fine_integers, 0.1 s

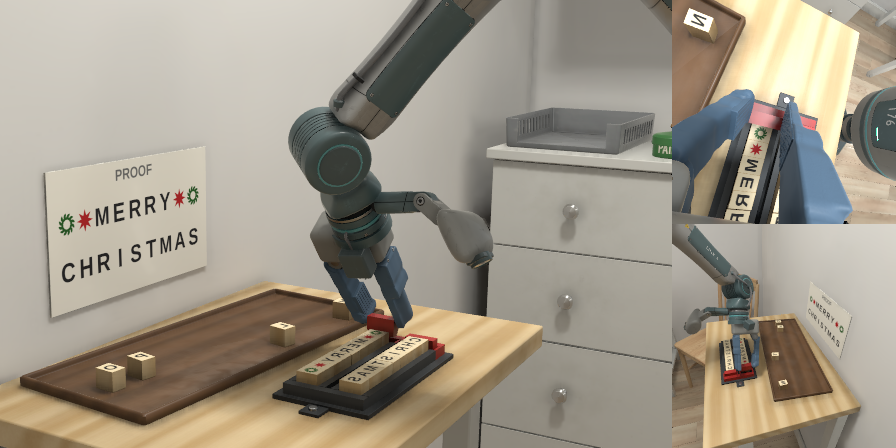R 504 64 52, -12 -53 -84, -99 4 12, 34. Camera 57 1133 394, 44 -88 -20, -89 -45 1
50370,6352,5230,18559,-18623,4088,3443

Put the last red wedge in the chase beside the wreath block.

50389,6390,4368,18584,-18636,4091,2628
